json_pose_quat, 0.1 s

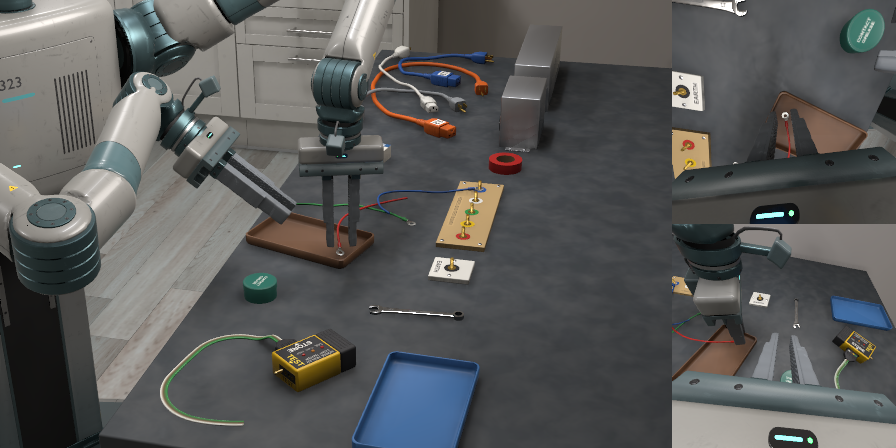R 462 190 133, 65 46 -60, 58 -82 0, 20. L 451 315 38, -1 0 -100, -62 -79 1, 24. Camera 1641 -739 855, -67 59 -45, 67 75 -2
{"right": {"position": [0.462, 0.190, 0.133], "rotation": [0.135, -0.852, -0.271, -0.427], "gripper": 0.020}, "left": {"position": [0.451, 0.315, 0.038], "rotation": [0.001, 0.945, -0.327, -0.006], "gripper": 0.024}}

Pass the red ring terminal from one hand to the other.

{"right": {"position": [0.461, 0.191, 0.132], "rotation": [0.135, -0.852, -0.272, -0.426]}, "left": {"position": [0.450, 0.314, 0.036], "rotation": [0.002, 0.945, -0.326, -0.004]}}
